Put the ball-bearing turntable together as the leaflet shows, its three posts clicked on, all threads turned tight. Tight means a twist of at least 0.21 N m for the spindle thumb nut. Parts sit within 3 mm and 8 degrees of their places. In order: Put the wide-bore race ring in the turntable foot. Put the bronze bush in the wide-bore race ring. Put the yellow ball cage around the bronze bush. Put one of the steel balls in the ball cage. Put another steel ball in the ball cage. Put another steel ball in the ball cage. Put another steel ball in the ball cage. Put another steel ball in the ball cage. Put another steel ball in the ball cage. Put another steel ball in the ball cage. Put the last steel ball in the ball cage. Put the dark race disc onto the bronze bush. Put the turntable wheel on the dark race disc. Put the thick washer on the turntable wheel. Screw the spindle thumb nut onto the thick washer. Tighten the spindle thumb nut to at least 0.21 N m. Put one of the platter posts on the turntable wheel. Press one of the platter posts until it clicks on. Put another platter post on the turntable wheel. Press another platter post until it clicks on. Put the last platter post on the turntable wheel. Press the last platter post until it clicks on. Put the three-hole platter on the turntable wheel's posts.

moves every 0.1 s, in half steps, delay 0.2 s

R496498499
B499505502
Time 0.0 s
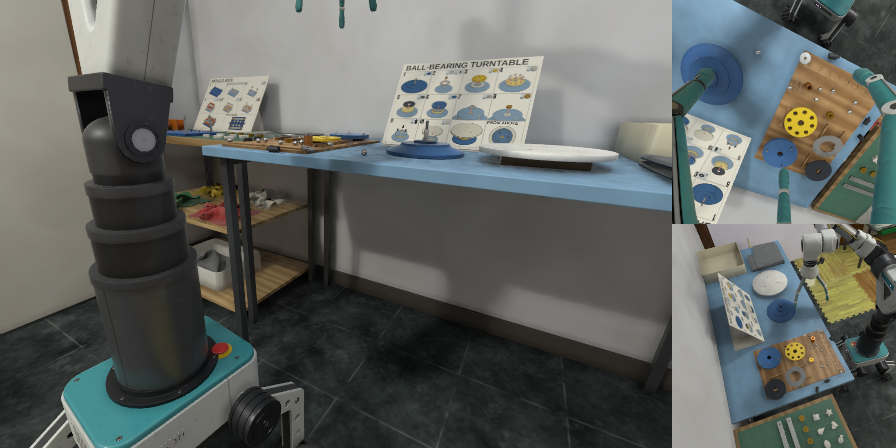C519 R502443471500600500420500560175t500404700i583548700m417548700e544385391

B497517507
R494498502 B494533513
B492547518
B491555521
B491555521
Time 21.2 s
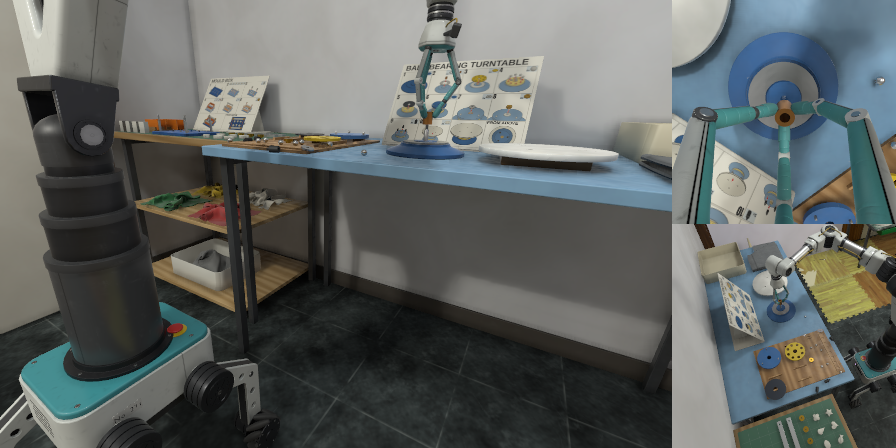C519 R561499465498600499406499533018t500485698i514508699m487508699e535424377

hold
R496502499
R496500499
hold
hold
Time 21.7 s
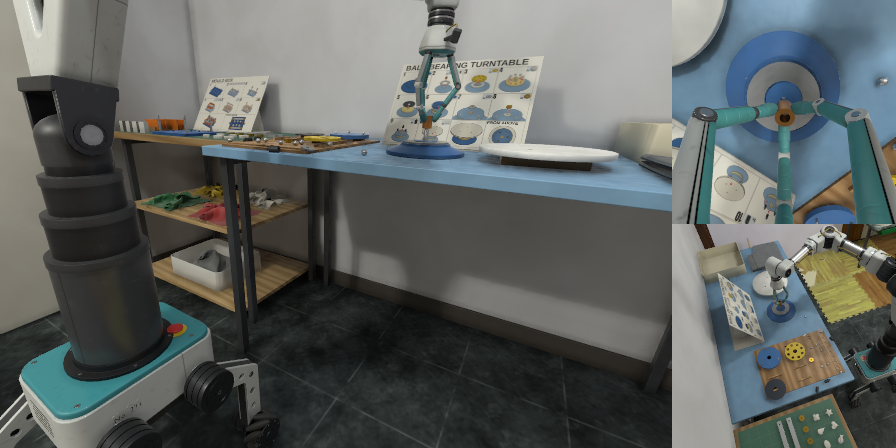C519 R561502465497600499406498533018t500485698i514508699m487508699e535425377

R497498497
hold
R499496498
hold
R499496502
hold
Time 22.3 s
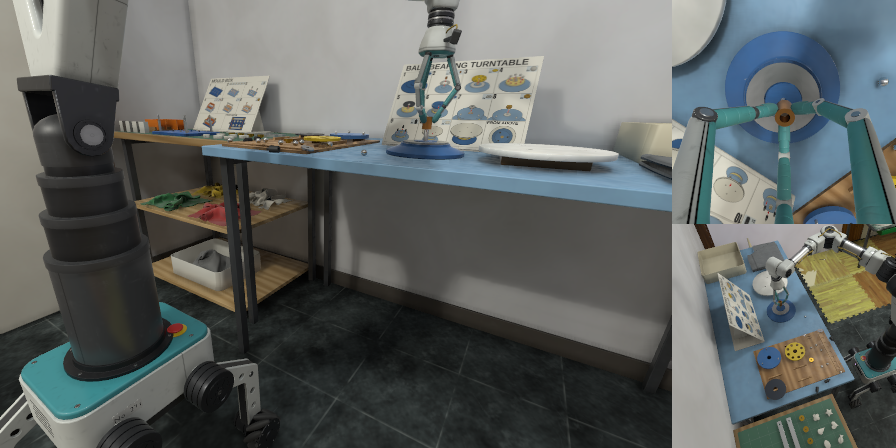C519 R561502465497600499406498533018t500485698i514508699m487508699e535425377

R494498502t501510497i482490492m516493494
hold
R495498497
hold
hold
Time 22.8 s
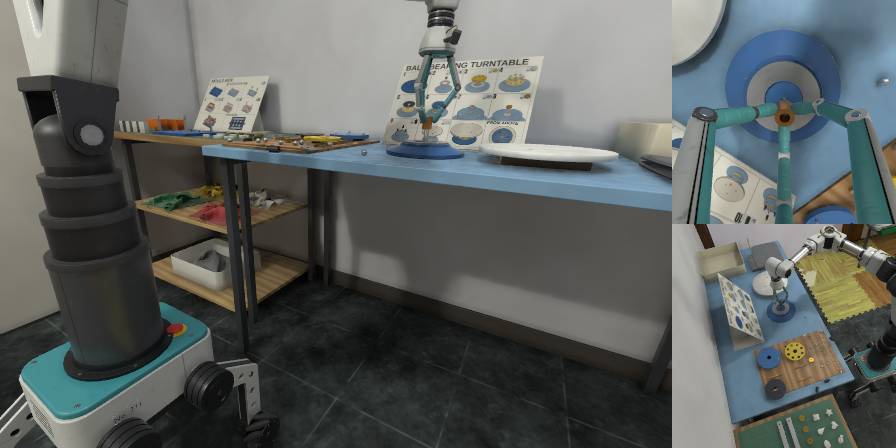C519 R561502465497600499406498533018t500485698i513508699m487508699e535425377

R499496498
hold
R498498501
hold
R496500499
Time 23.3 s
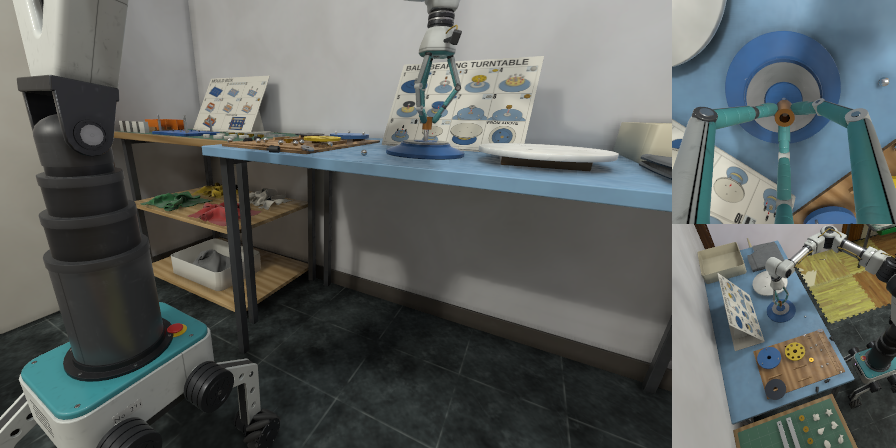C519 R561502465497600499406498533018t500485698i513508699m487508699e535425377

R496500499
R496502499
R496506499
R498508499
R498510499
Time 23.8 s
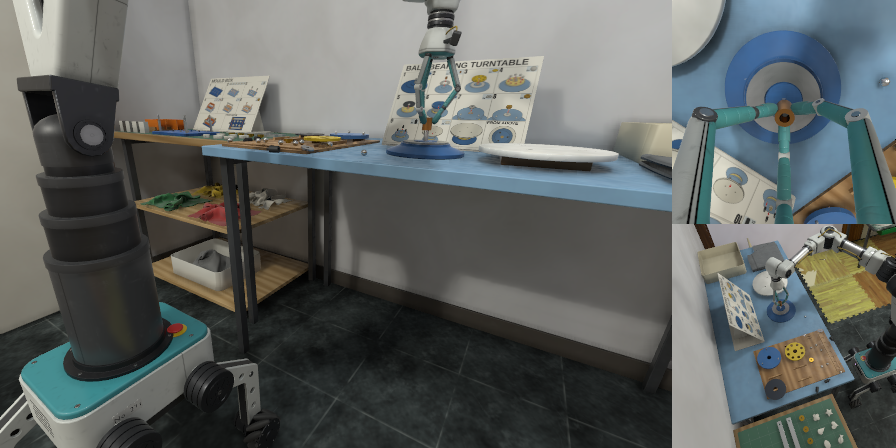C519 R561503465497600499406498533018t500485698i513508699m487508699e535425377

R498512499
R498512501
R496512501
R496512501
R496512501
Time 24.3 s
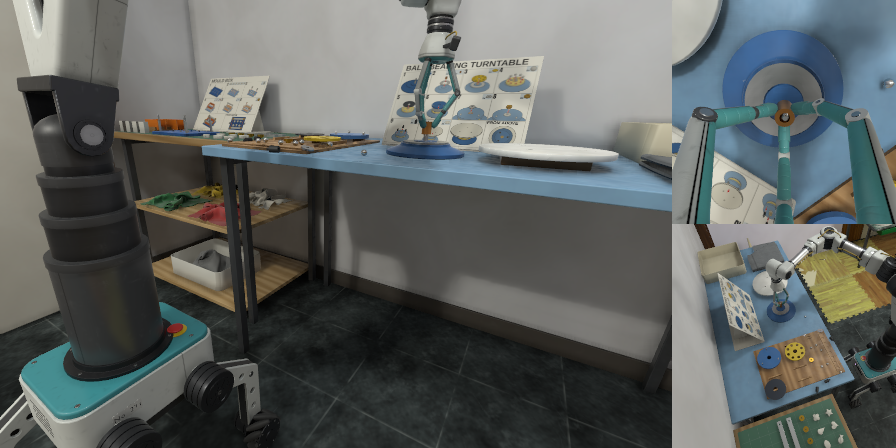C519 R561506465497600499406498533018t500485698i513508699m487508699e535426377

R498512501
R498510501
R498508501
hold
hold
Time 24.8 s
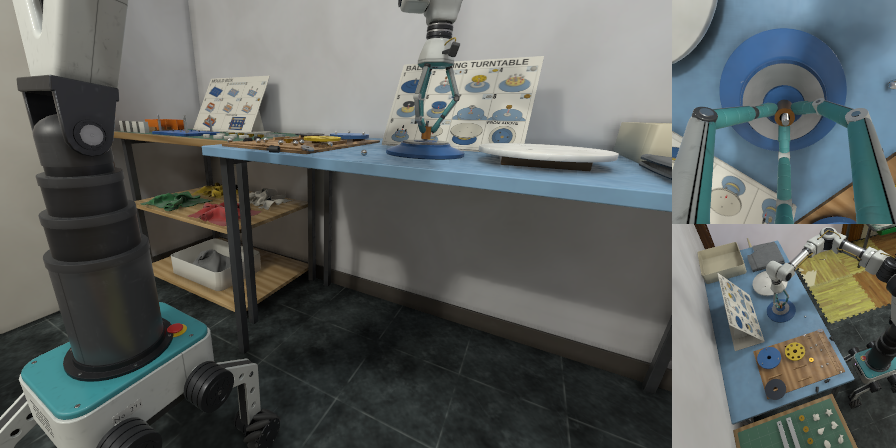C519 R561508465497600499406498533018t500485698i514508699m488508699e535427377

hold
hold
Rt500505499i491495497m508496497
Rt500501500i499500500m500500501
Rt500499500i501501500m499501500
Rt500498500i501501500m498501500
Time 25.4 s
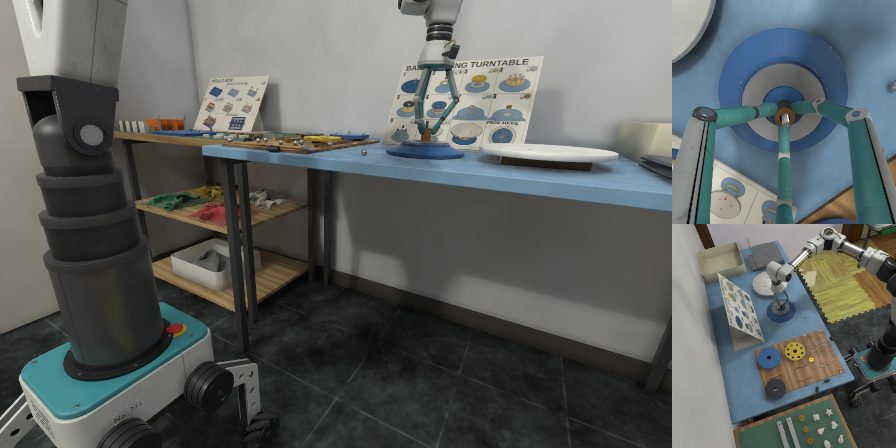C519 R561509465497600499406498533019t500484699i515508699m487508699e535428377

R496498499t500498500i501501500
Rt500497500i501501500m498501500
Rt500491500i507504500m491505500
Rt500486500i512507500m486508500
Rt500482500i515509500m483509500
Rt500482500i515509500m484509500
Rt500482501i515509500m484509501
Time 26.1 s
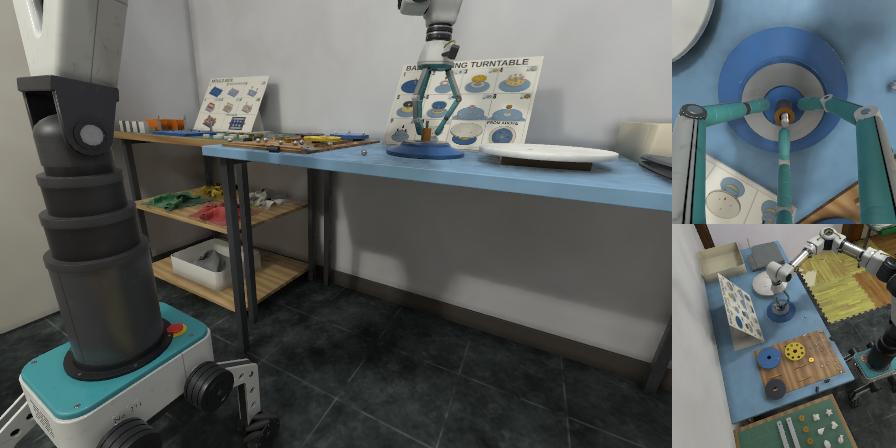C519 R561509465497600499406498533046t500470699i526514699m475515699e535428377

Rt500483501i515509500m485509501
Rt500483500i516509500m485509500
Rt500483500i515509500m485509500
Rt500483500i515509500m485509500
Rt500487500i512507500m487507500
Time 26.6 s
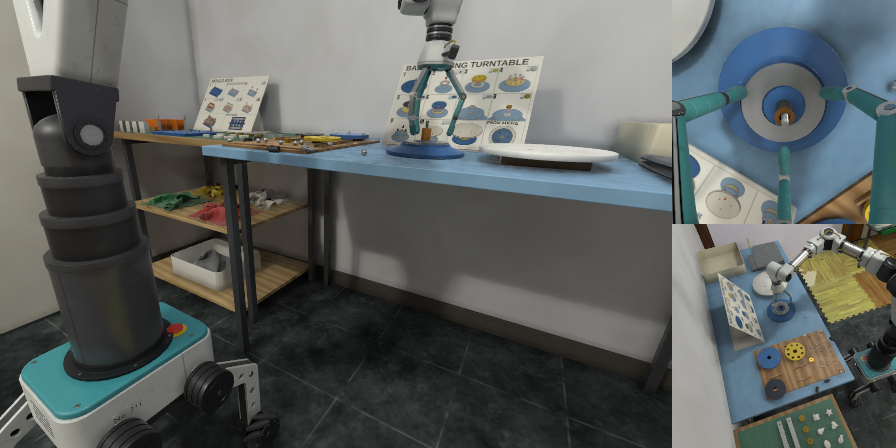C519 R561509465497600499406498533103t500441700i550529700m450529700e535428377

hold
hold
R498488499
R498472499
R490454507500498500500e498480507
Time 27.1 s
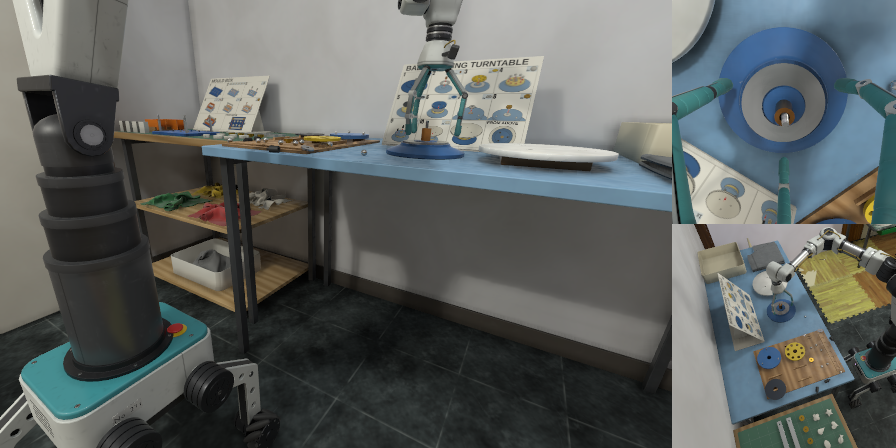C519 R561509465497600499406498533136t500425700i564537700m435537700e535428377

R472436518500494500500
R440444539499486498500
R406466564499476498500
R378494584499468498500e495492566
R362510594499464498500e492490583
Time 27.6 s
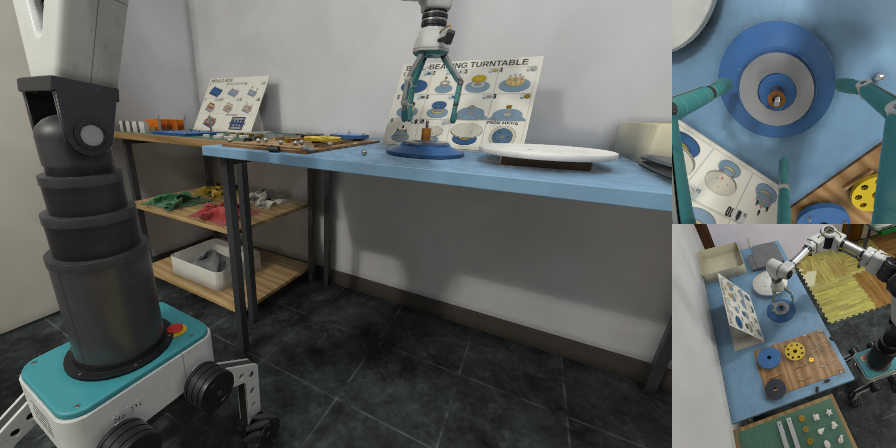C519 R557501468498600500404498529137t500425700i564537700m435537700e535424379

R355518599500464500500e488494593
R353518599502464499500e485498596
R353518599502464499500e479498603
R353520599502462499500e474502607
R355520599502462499500e467504613
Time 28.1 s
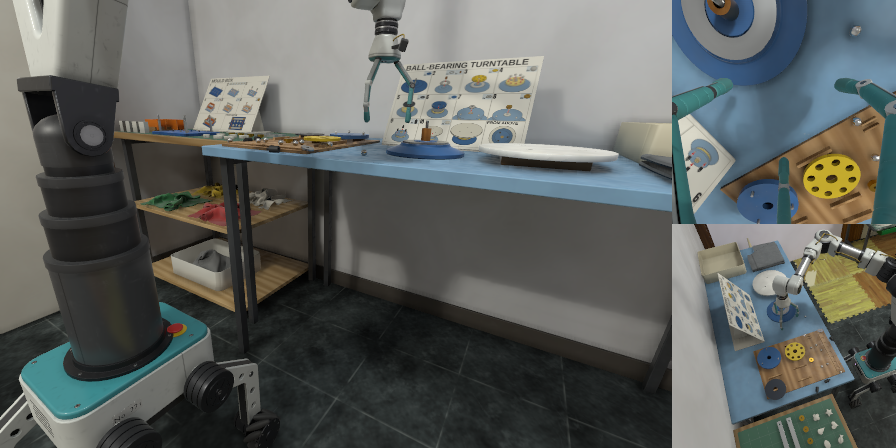C519 R531503487499600499400499506137t500425700i564537700m435537700e533422394

R357520596502464499500e462506610
R367518589502468499500e459506605
R381514579502470499500
R403510562502476499500
R428506547502482499500
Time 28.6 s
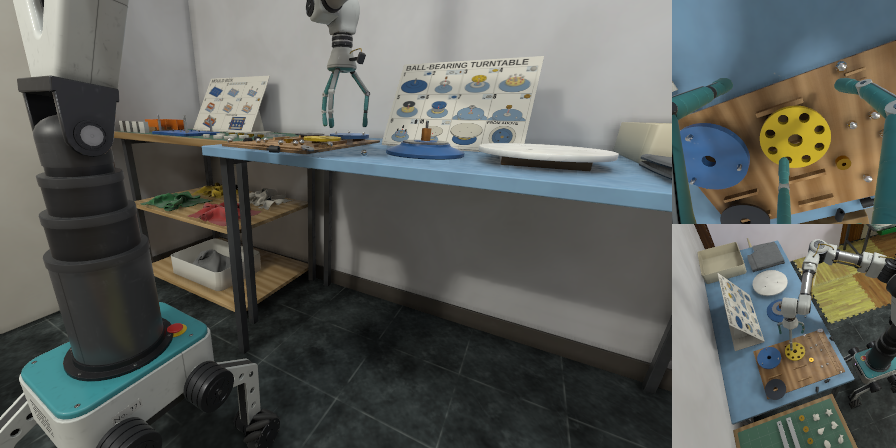C519 R504507506500600499402500482137t500425700i564537700m435537700e527422416

R452504530502488501500
R473502516
hold
hold
R496498501500500500500
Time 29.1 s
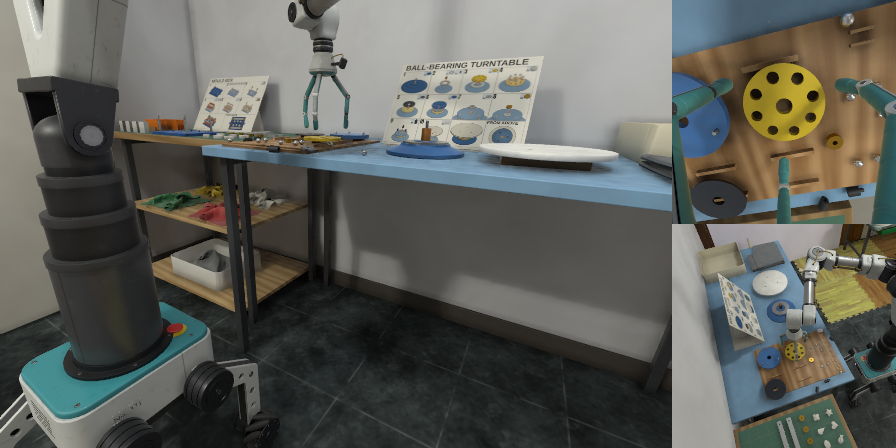C519 R492509514500600500404500472137t500425700i564537700m435537700e521423427

hold
hold
R498498499
R498506499
R499522498
R499534498
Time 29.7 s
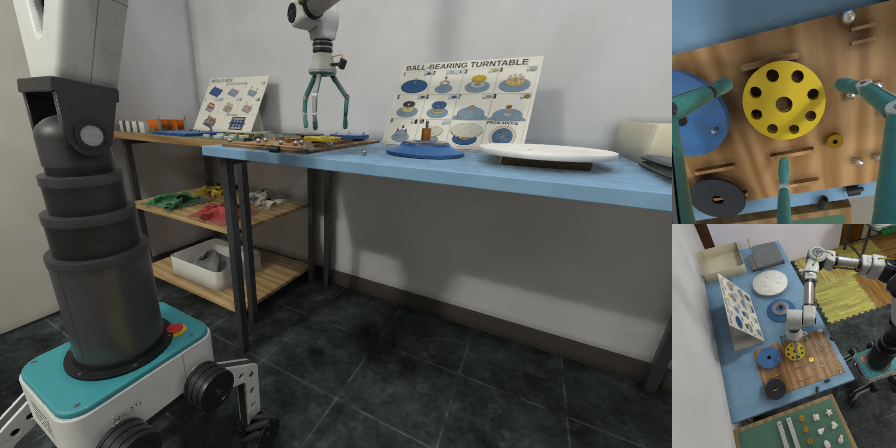C519 R492509514500600500404500472137t500425700i564537700m435537700e521423427

R499538498
R498534499e499516504
R498532499
R498524499
hold
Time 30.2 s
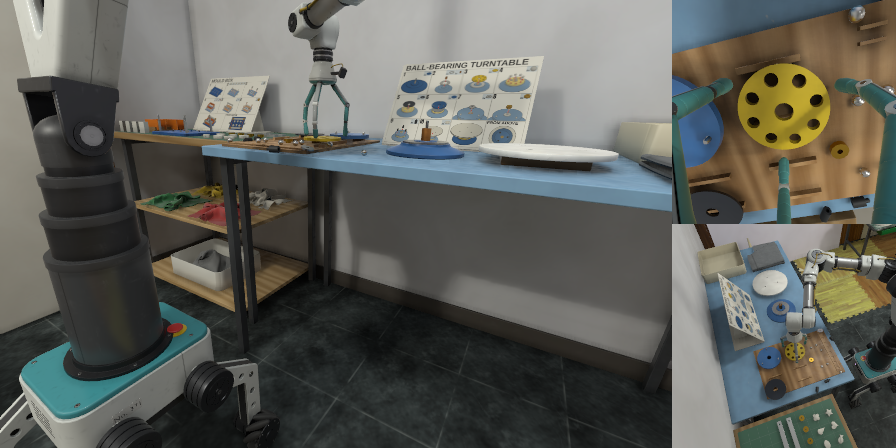C519 R492516514500600500404500472137t500425700i564537700m435537700e521426428

hold
hold
hold
Rt500503500i498499500m501499500
Rt500508500i493496500m506497500
Rt500512500i490494500m509495500
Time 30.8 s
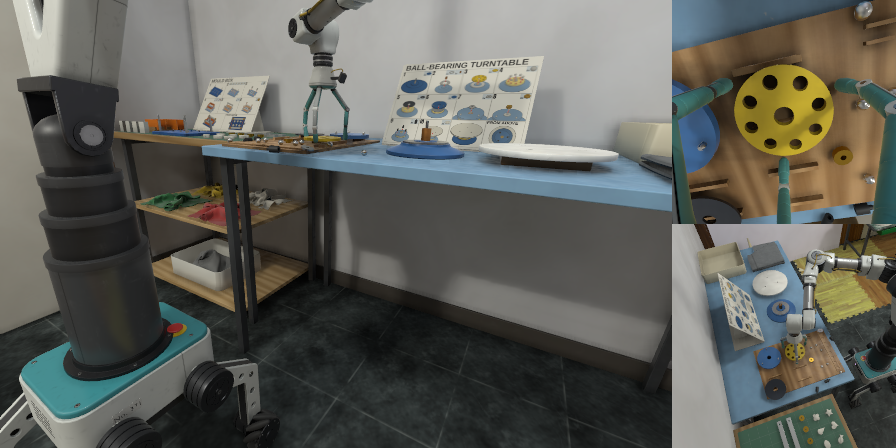C519 R492518514500600500404500472136t500425700i564537700m435537700e521427428

Rt500512500i490494500m509495500
Rt500512500i490494500m509495500
Rt500501500i499500500m501500500
Rt500505500i492495500m508495500
Rt500511500i485490500m515490500
Rt500515500i480488500m520488500
hold
R496496501
R496488501
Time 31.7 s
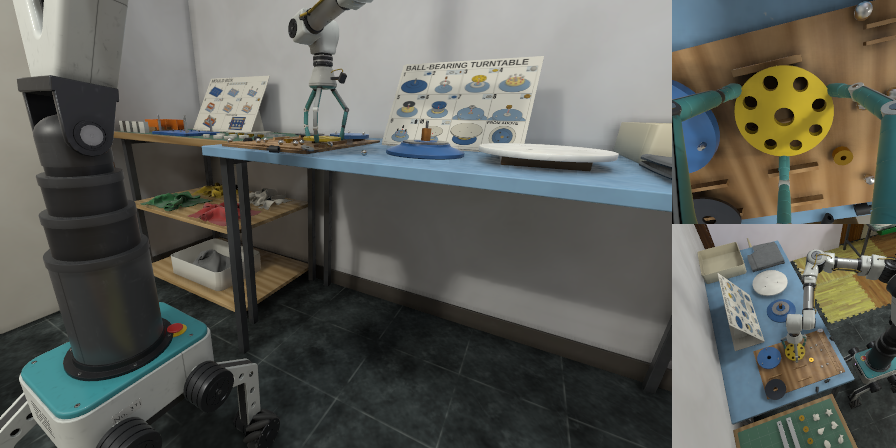C519 R492518514500600500404500472113t500438699i554531700m444533700e521427428

R498478499
R503456495
R511436489
R538414473e516462462
R565404451e528458436
R600410426e539462408
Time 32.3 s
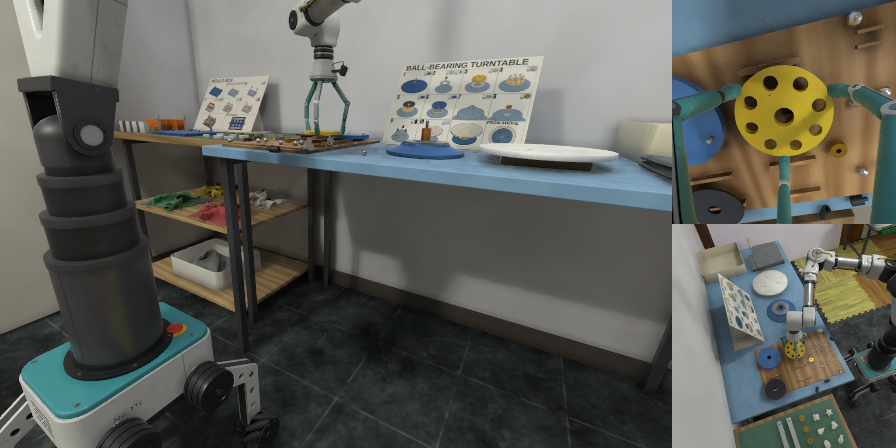C519 R493512513500600500404500472113t500438699i554531700m444533700e521425427

R622428408e544476390
R637452397e544492382
R646472391e540506377
R650484390e534514383
R652492389e527516387
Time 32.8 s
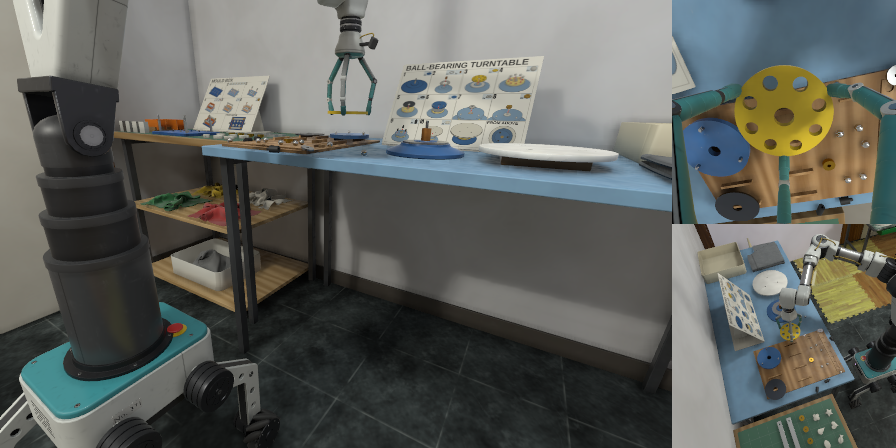C519 R514498498500600500404500472113t500438699i554531700m444533700e529419409

R650498390
R646504391
R634508398
R620510410
R595510430e503514449
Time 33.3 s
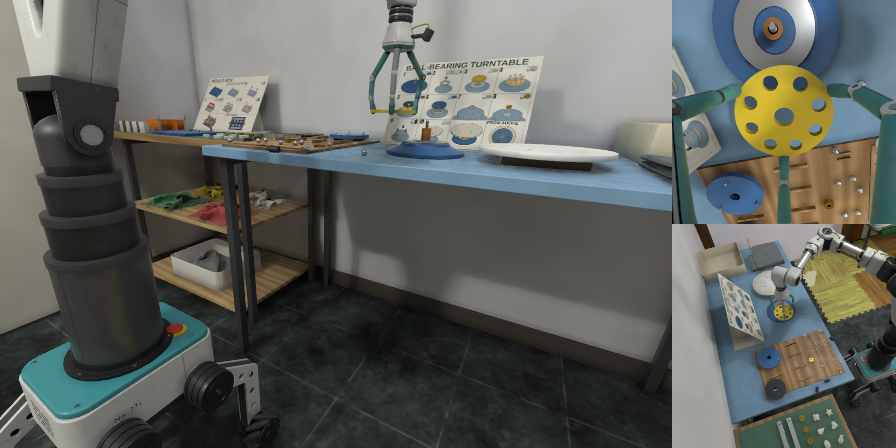C519 R544497477499600500404499472113t500438699i554531700m444533700e534422387

R570508447
R541504468i482489499m518488500
hold
hold
R499496498499500498500
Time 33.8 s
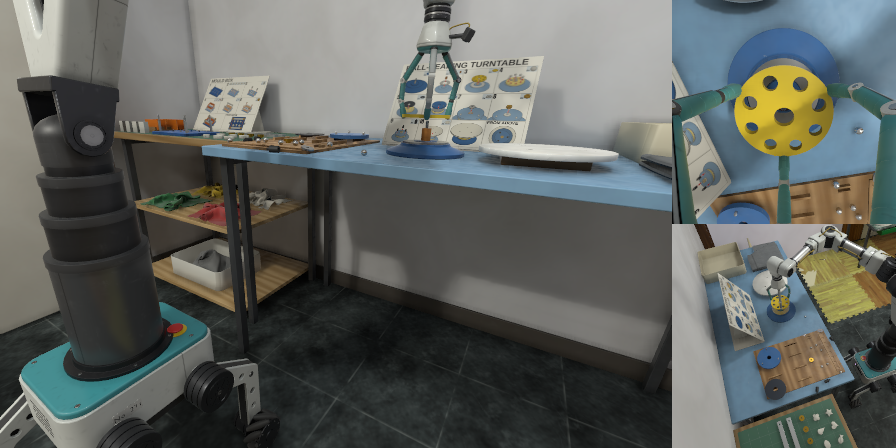C519 R561500465499600500404499472113t500438699i554531700m444532700e535425376

R498496499
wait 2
R498500499
R498504499
R498508499
R498510499
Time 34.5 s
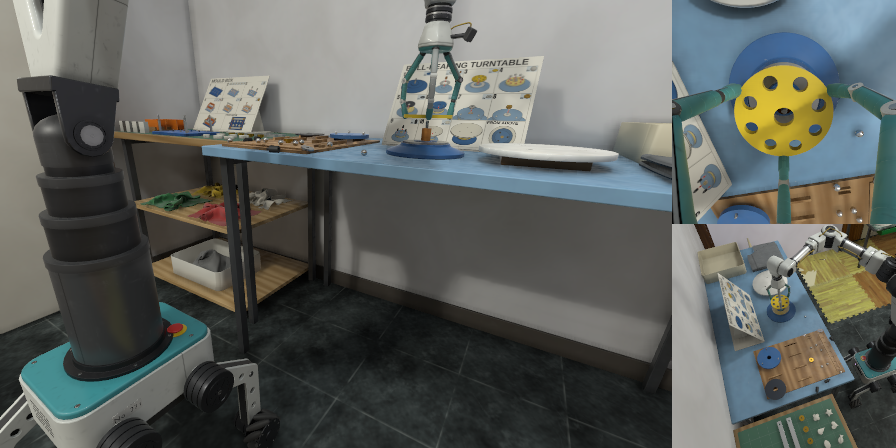C519 R561500465500600500404500472113t500438699i554531700m444532700e535425376

R498510499
R498510499
R498510499
R498510499
R498510499
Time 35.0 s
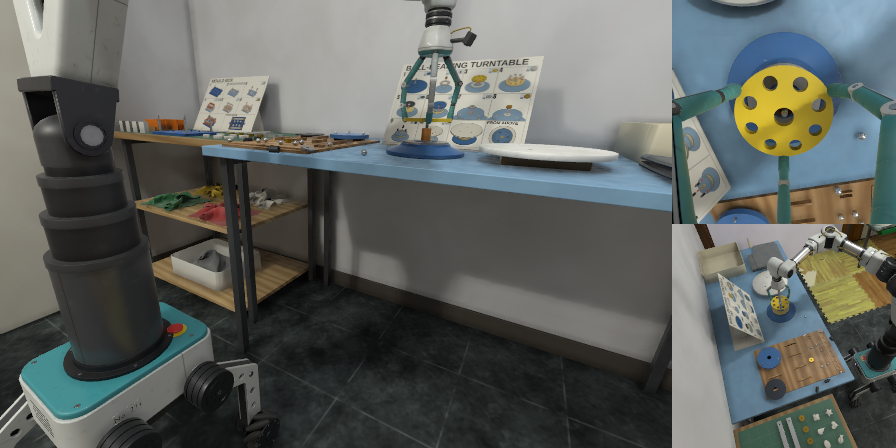C519 R561502465500600500404500472113t500438699i554531700m444532700e535426376

R498510499
R496510499
R496508499
hold
hold
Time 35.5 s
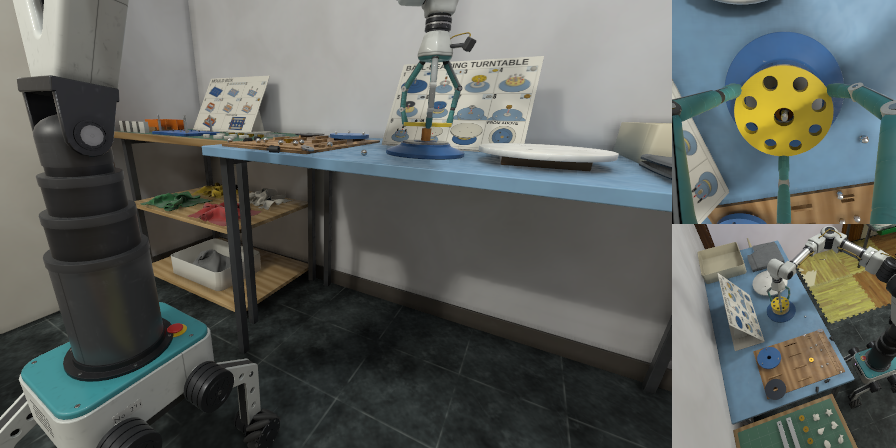C519 R561505464500600500404500472113t500438699i554531700m444532700e535427376

R498498499
hold
R498498499
hold
R499498498
hold
R498498501
hold
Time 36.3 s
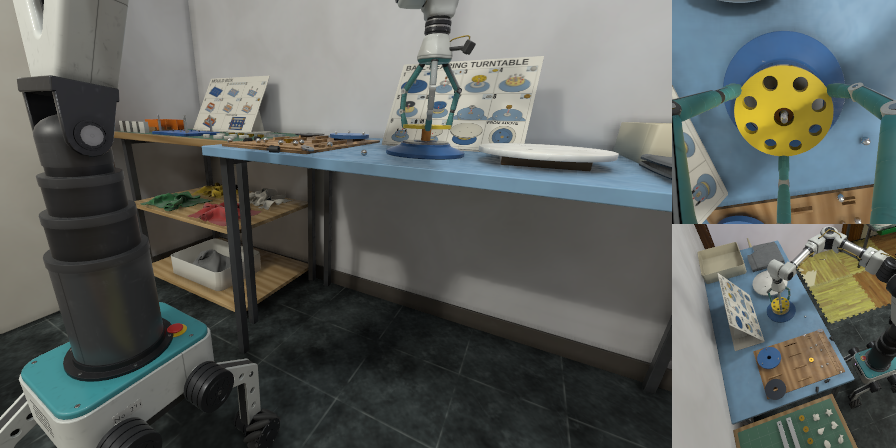C519 R561506464500600500404500472113t500438699i554531700m444532700e535427376

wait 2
R496496499
R495498497
hold
R497498497
R499496498
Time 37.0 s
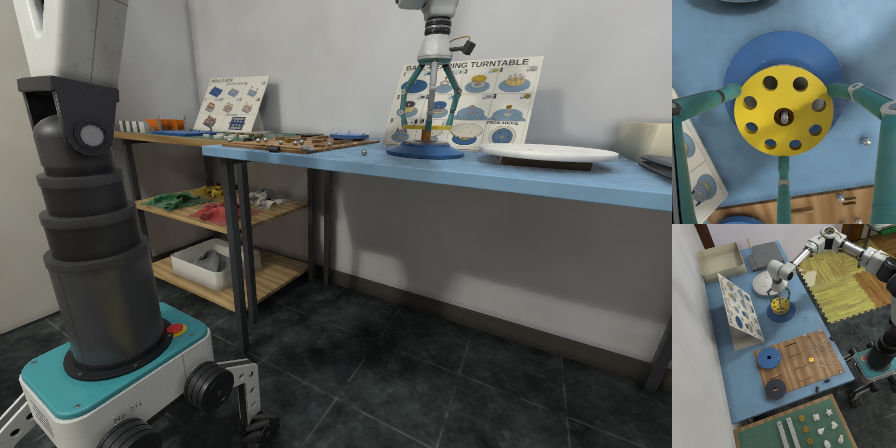C519 R561506465500600500404500472113t500438699i554531700m444532700e535427376

R500496500
R498498501
hold
R496500499i483488500m519489500
R496502499
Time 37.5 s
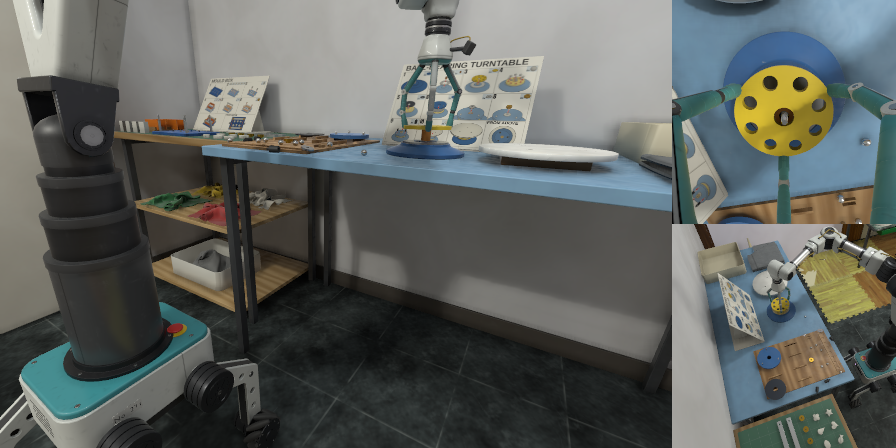C519 R562506464500600500404500472113t500438699i554531700m444532700e535427376

R496504499
R498506499
R498508499
R498510499
R498512499
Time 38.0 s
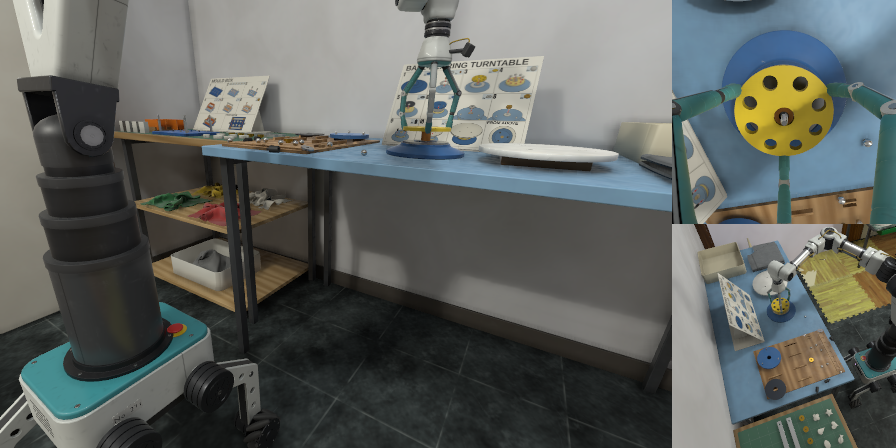C519 R561508464500600500404500472113t500438699i554531700m444532700e535428376

R498512501
R498512501
R496512501
R496512499
R496512499i482489499m518488500
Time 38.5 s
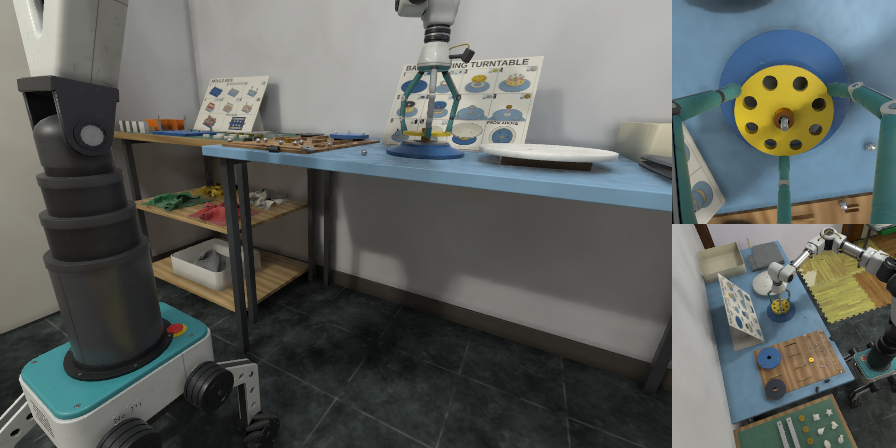C519 R561510464500600500404500472113t500438699i554531700m444532700e536429376

R498510499
R498508499
hold
hold
hold
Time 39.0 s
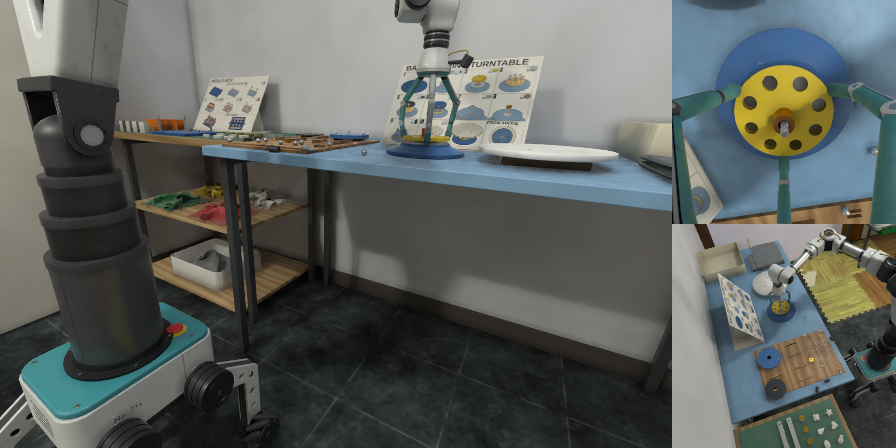C519 R561513464500600500404500472113t500438699i554531700m444532700e536430376

Rt500511500i486492500m513491500
Rt500504500i495497500m505497500
Rt500499500i501500500m499500500
Rt500499500i501500500m499501500
Rt500498500i502501500m499501500
Rt500498500i502501500m498501500
R498498499t500494500i505503500m496503500
Rt500493500i506503500m494503500
Ri505503500m497502500
Rm499500500
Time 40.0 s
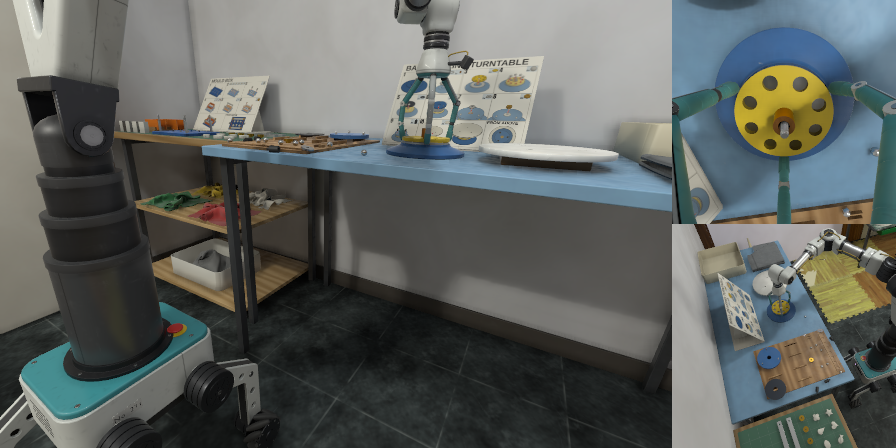C519 R561514464500600500404500472125t500431699i559534700m440535700e536430376

R498494499
R496480499
R496462501e499484504
R496436501
R496418499
R498416499
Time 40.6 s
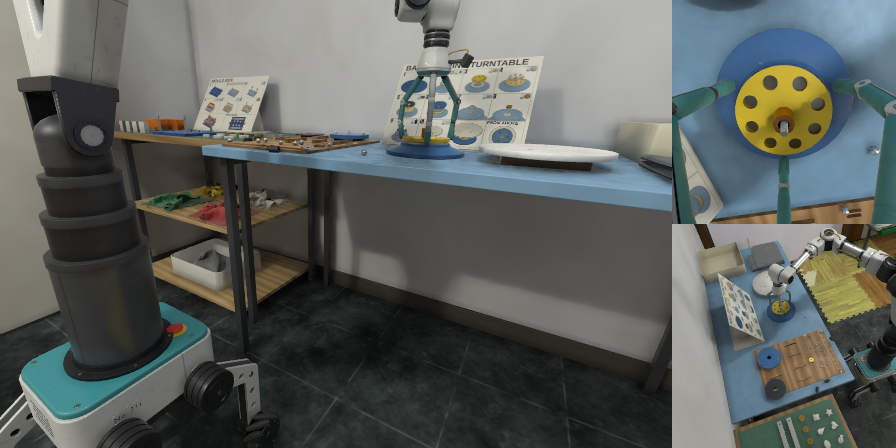C519 R561512464500600500404500472131t500428699i562536700m437536700e536429376

R498428499
R498452499
hold
hold
hold
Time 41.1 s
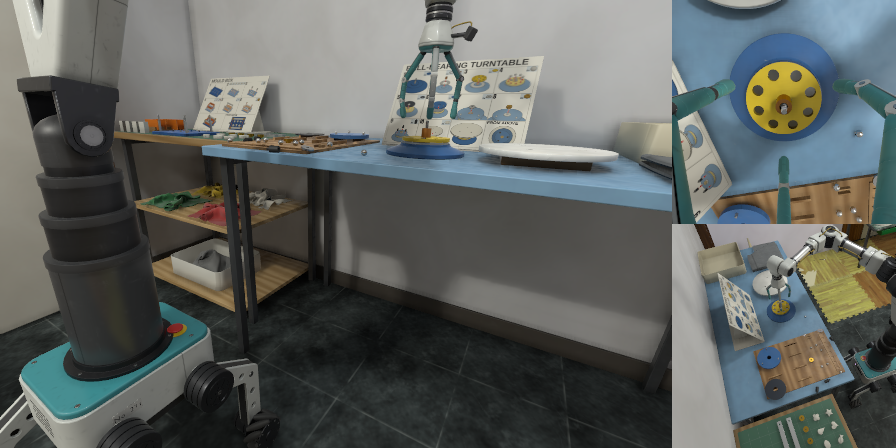C519 R561499464500600500404500472131t500428699i562536700m437536700e535425375

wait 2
Rt500496501i503502501m497502501
Rt500488501i510506501m490506501
Rt500482500i516509500m484509500
Rt500482499i516509499m484509499
Rt500488499i510506499m490506499
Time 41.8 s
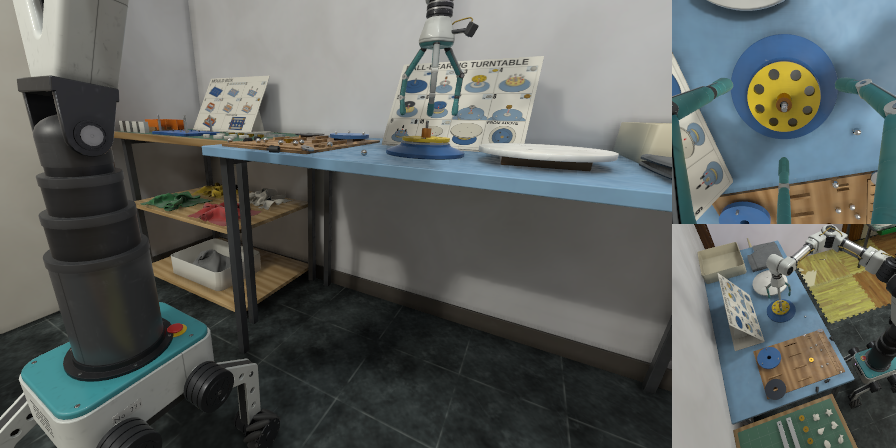C519 R561497464500600500404500472142t500422700i567539700m433539700e535424376

Rt500495500
Ri501501500
hold
R491500498t500503500i497498500m503498500
R468510490t500509500i492495500m508496500
R438524480t500512500i490494500m511494500
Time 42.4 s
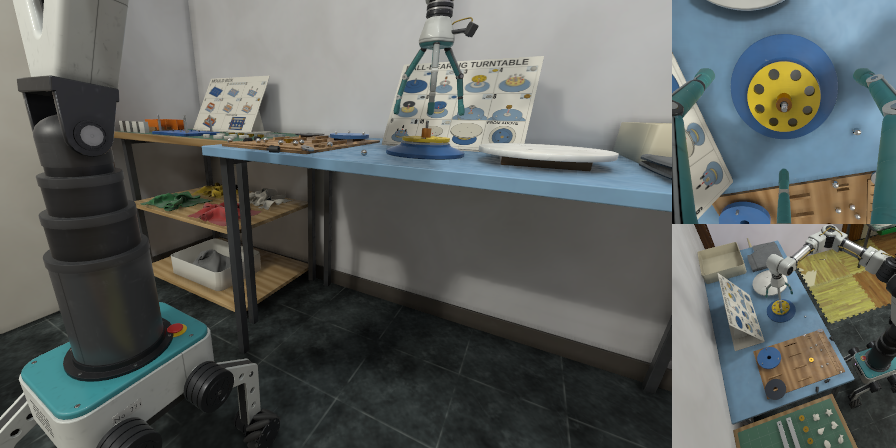C519 R561497464500600500404500472175t500404700i583548699m417548699e535424376

R402540467t500512500i490494500m510494500e499516452
R376552458t500512500i490494500m510494500e498518447
R359558454t500511500i490494500m510494500
R356560453t500511500i490494500m510494500
R363556457t500501500i490494500m510494500
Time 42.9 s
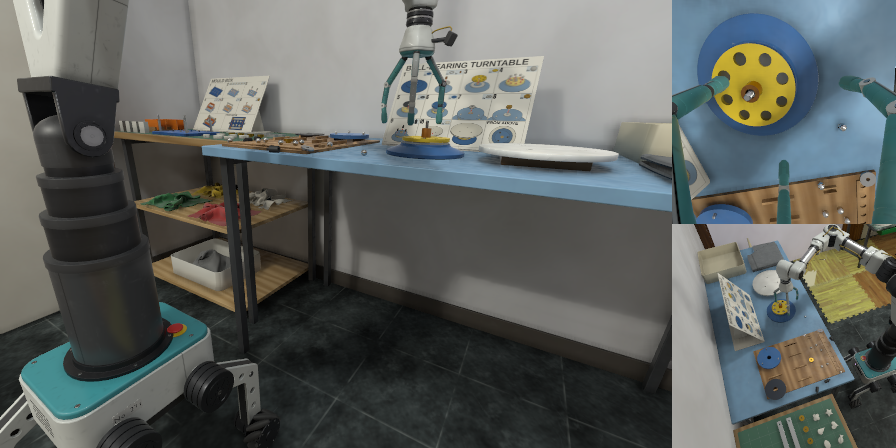C519 R547504460501600500404501472142t500423700i567539700m433539700e535426369

R369556462t500510504i490494500m510494500
R400554470t500502502i490494500m510494500
R430532478i490494500m510494500
R453524482t500503501i490494500m510494500
Ri490494500m510494500
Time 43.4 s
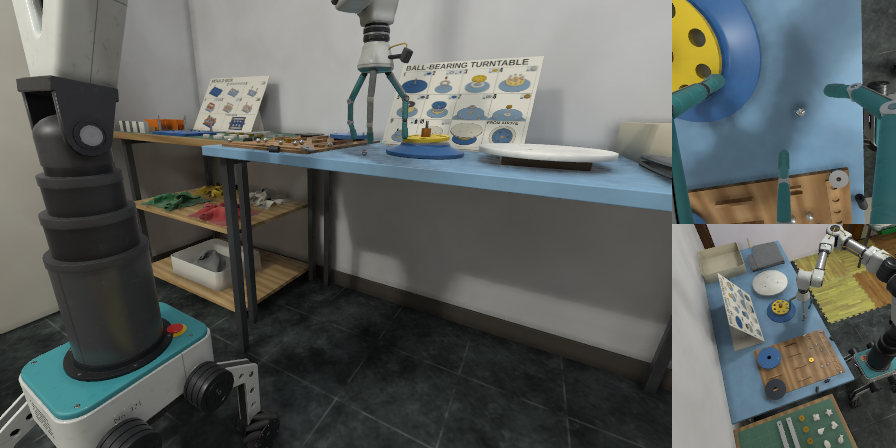C519 R524514452502600501404502472120t500419699i551529700m449529700e534431362

Ri489494497m511494497
Ri489494487m511494487
Ri490494478m510494477
Ri490495473m510495473
Ri492495481m508495481
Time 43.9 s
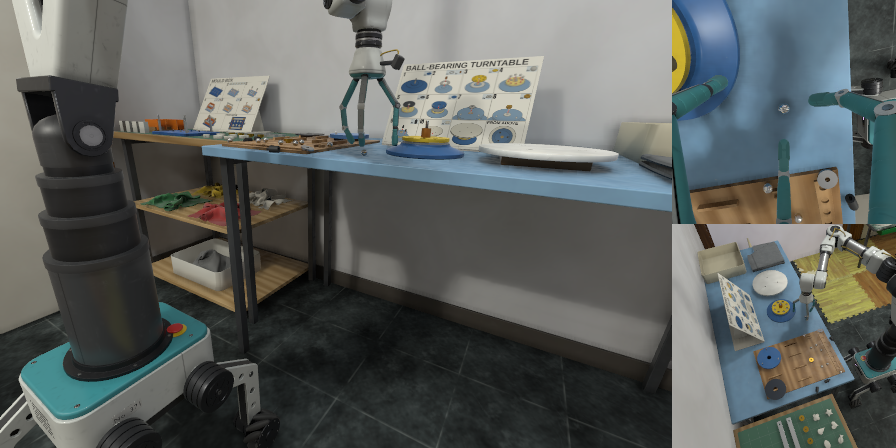C519 R520516451500600500404500472091t500419699i532518691m468518691e534432361

Ri492495491m508495491
Rt500502500i502501501m498501501
Rt500510501i498499498m502499498
Rt500505500i496498499m504498499
R496498499t500507500
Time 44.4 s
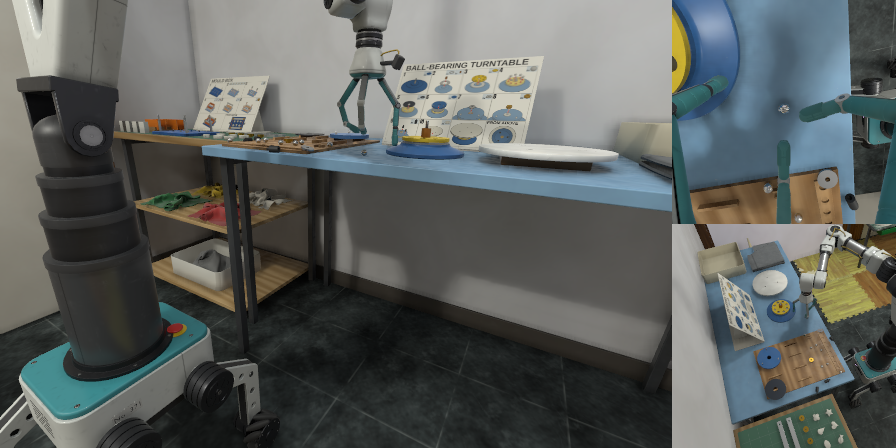C519 R520516451500600500404500472076t500421700i523513669m477513669e534432361

Rt500509499
Rt500511500
Rt500512500
Rt500512500
Rt500512500
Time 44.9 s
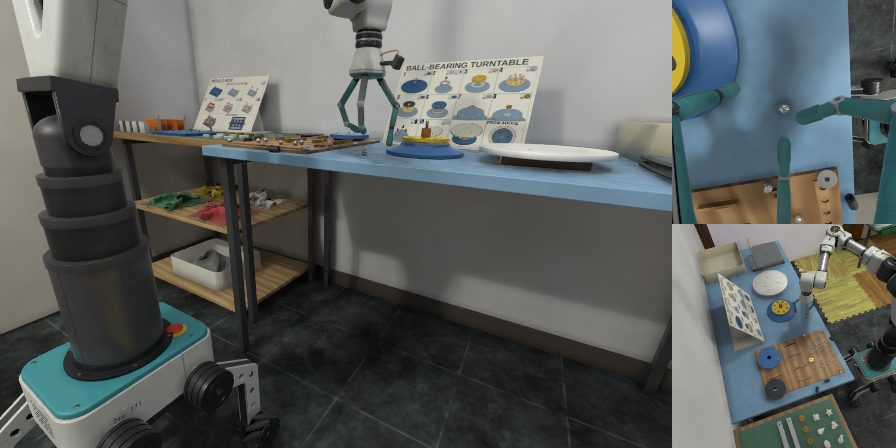C519 R520516451500600500404500472057t500436700i518510667m482510667e534432361

Rt500512500
Rt500512497
Rt500512488
Rt500512477
Rt500512473
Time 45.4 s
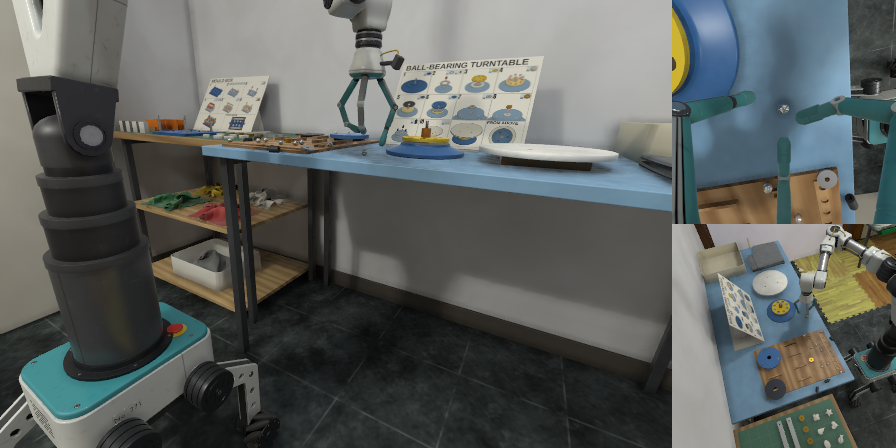C519 R520516451500600500404500472043t500457697i518510667m482510667e534432361

Rt500511481
Rt500510491
Rt500498501i498499499m502499500
R498500501t500502500i499500500m500500501
R498520501t500502499i499500500m501500500
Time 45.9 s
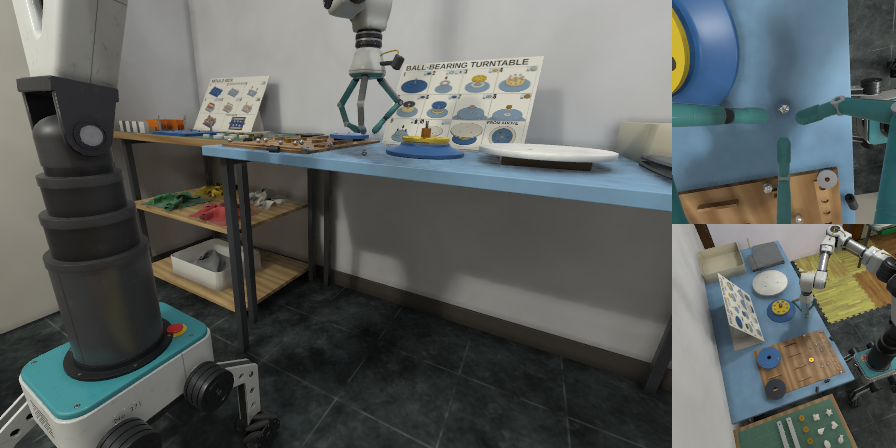C519 R520516451500600500404500472031t500476667i518510667m482510667e534432361

R498542501t500508496i496498498m504498498
R498554499t500502499i501500500m499500500
R499554498t500501500i500499500m500499500e501510504
R498546499t500500502i503502502m497502502
R498538499t500501501
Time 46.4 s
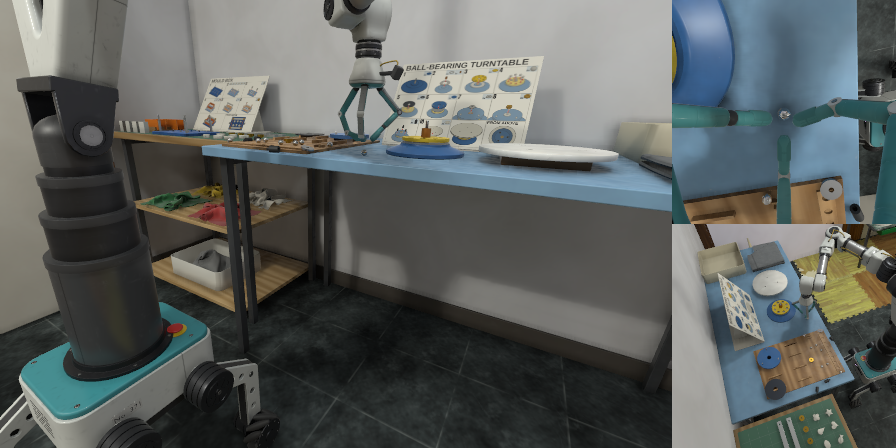C519 R520522451500600500404500472025t500479666i516509666m484509667e534433362

R498526499
hold
hold
hold
hold
